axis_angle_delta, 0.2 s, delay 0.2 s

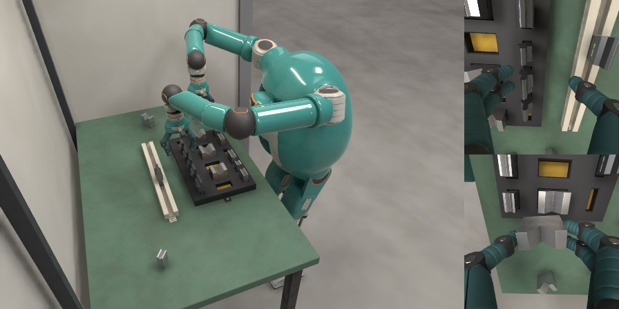R 346 -196 143, 1 0 -100, 100 9 0, 51, tips 0 -34 145, 12 34 146, -12 34 146. L 486 -10 117, -1 0 -100, 100 -1 -1, 70, tips 0 44 145, 12 -43 147, -12 -43 147. Base. Camera 689 1041 926, -29 -73 -62, -93 37 -1

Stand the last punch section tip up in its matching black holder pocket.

right position: 2.1 8.1 -2.1; rotation: 0.13 -0.02 -0.99 5.2; gripper: 3.6; thumb: 0.0 3.5 -1.3; index: 0.0 -2.8 -0.8; middle: 0.0 -2.8 -0.8
left position: 7.7 2.4 -0.4; rotation: 0.23 -0.97 0.01 0.5; gripper: 7.0; thumb: 0.0 0.1 0.0; index: 0.0 -0.1 0.0; middle: 0.0 -0.1 0.0
base: 0.0 0.0 0.0
